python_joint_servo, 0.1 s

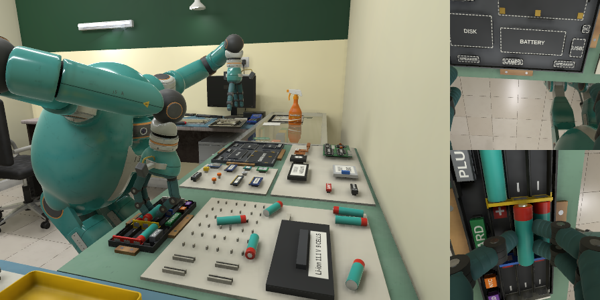R joints 111 101 -92 127 104 -82 -133, 356 -338 34, -21 -1 -98, -98 0 21, 12, tips 0 -15 145, 12 14 146, -12 14 146. L joints 105 103 -49 126 -62 102 -35, 367 313 203, 0 0 -100, 0 -100 0, 126, tips 0 75 145, 12 -74 147, -12 -74 147. Torso joints 373. Base. Camera 702 -915 327, -29 93 -24, 96 29 -2
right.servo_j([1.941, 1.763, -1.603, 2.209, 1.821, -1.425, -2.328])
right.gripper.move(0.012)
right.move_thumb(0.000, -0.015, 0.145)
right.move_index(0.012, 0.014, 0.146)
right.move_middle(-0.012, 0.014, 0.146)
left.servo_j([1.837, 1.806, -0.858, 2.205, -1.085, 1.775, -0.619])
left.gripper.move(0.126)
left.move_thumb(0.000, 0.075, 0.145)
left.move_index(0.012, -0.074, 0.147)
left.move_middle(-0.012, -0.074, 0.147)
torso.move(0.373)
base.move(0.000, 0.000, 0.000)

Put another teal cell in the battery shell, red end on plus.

right.servo_j([1.942, 1.764, -1.603, 2.209, 1.822, -1.426, -2.329])
right.gripper.move(0.000)
right.move_thumb(0.000, -0.013, 0.144)
right.move_index(0.012, 0.013, 0.146)
right.move_middle(-0.012, 0.013, 0.146)
